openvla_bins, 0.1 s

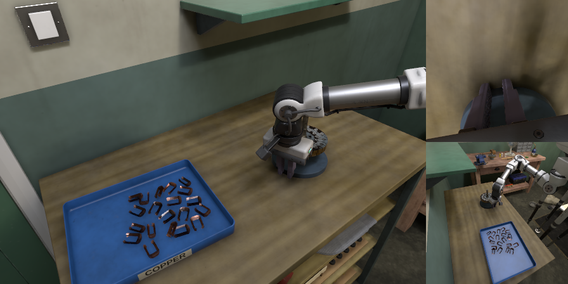R 196 79 740, 14 73 67, -79 -32 52, 17. Base. Camera 522, -5 -81 -58

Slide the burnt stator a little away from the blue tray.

130 126 131 128 128 128 38 128 128 128
